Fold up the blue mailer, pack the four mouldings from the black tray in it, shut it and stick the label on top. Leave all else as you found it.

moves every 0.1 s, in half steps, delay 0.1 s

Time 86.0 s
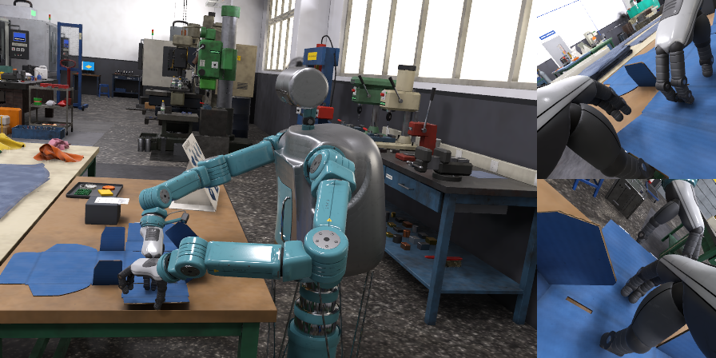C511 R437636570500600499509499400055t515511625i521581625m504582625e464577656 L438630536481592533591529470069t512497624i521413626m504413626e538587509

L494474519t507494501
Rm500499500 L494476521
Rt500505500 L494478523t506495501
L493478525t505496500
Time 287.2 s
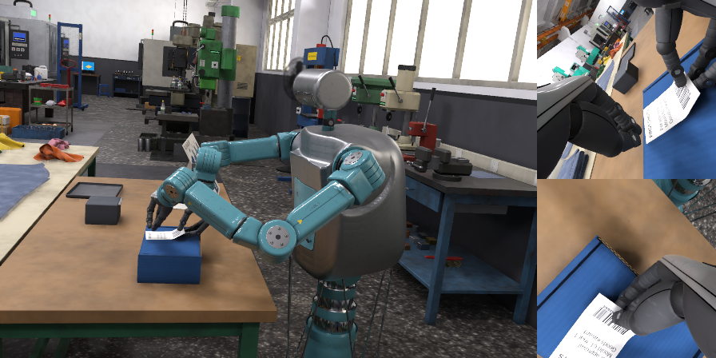C511 R447615618431572490571570511000t515540624i521553625m504554626e462568686 L430608600471594518542530414000t514461624i521451625m504451625e514597552

L509502492500502500500
L526510474500508500500
L540516461500512500500
L543520460502514501500
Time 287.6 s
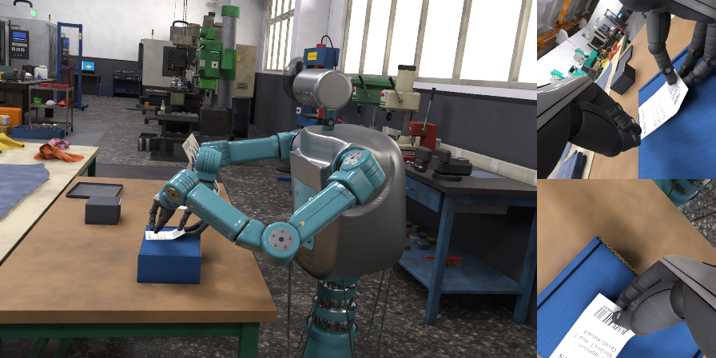C511 R447615618431572490571570511000t515540624i521553625m504554626e462568686 L433609597472594519539530413000t514461624i521452625m504451625e516598550

L536522469500512500500
L522526481
L511528491
L504528495
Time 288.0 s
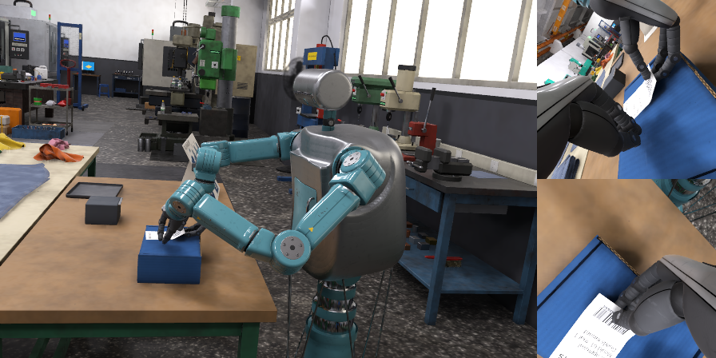C511 R447615618431572490571570511000t515540624i521553625m504554626e462568686 L440614591473594521533530410000t514460624i521452625m504451625e522601545

R498494499 L503524497
R494480498
R490466497 Lt501497499i500499500
R487460496499502502500 L498512501501502498500t502497499
